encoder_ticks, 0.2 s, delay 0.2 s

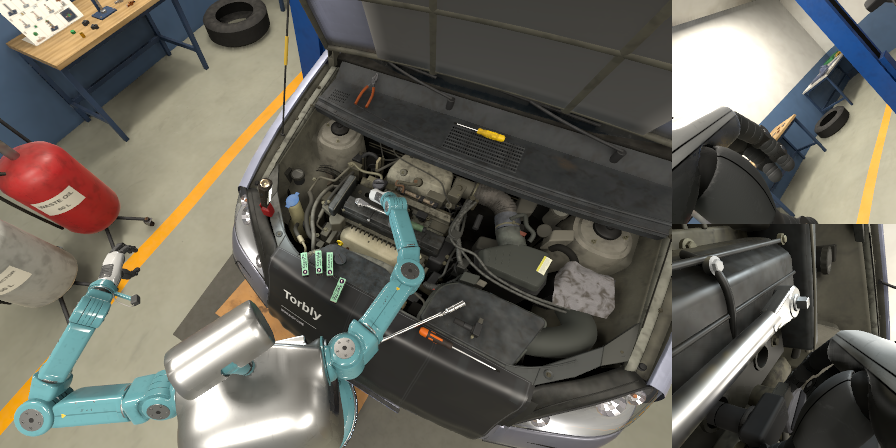R joints 86 54 -76 52 95 -33 -76, 720 -522 861, 49 -48 -73, 65 76 -6, 36, tips 15 12 124, 15 81 125, 6 45 62. L joints -24 90 69 133 65 -65 48, 500 360 1119, 50 0 -87, -87 0 -50, 46, tips 15 -16 124, 21 -77 125, 4 -77 125. Torso joints 204. Base. Camera 4 -256 2006, 48 -3 -88, -19 -98 -7
3031,2668,1178,2637,3129,1667,1184,36,15,12,124,15,81,125,6,45,62,1775,3069,2835,3559,2786,1306,2597,46,15,-16,124,21,-77,125,4,-77,125,204,0,0,2048

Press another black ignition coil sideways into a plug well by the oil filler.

3018,2664,1182,2633,3132,1677,1179,21,16,46,116,18,48,117,6,45,62,1776,3068,2835,3559,2786,1306,2596,46,15,-16,124,21,-78,125,4,-77,125,204,0,0,2048
